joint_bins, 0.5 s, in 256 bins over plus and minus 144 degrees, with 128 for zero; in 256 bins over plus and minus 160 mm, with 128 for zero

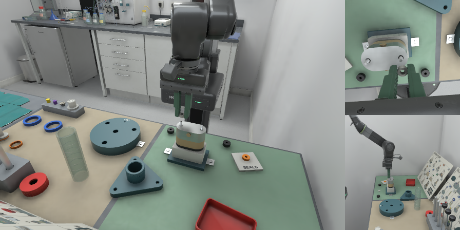R joints -18 31 95 0 54 18, 501 77 996, 0 0 -100, 0 -100 0, 15. Torso joints 500. Base. Camera 940 200 1279, -80 -27 -54, -34 94 2

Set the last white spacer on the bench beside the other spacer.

126 131 141 128 112 130 0 128 128 128 128
